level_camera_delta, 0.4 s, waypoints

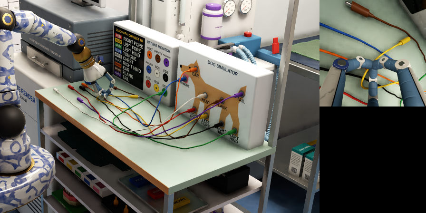R -170 828 1980, 48 87 11, 61 -24 -75, 0, tips 0 -8 134, 4 2 134, -7 5 135. Base. Camera 842, 2 40 92, 100 -5 0

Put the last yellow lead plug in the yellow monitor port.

R499506499500500500502t500493498i508504498m495502497
